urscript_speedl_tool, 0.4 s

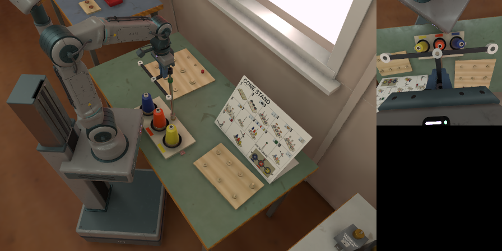R -105 867 879, -1 100 -1, -56 0 83, 11. Base. Camera 1236, 0 82 58, 100 0 0

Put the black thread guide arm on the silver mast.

speedl(in_tool([-0.002, 0.012, 0.013, 0.00, 0.00, 0.00]), a=5)
rq_move(255)
set_base([0.000, 0.000, 0.000])
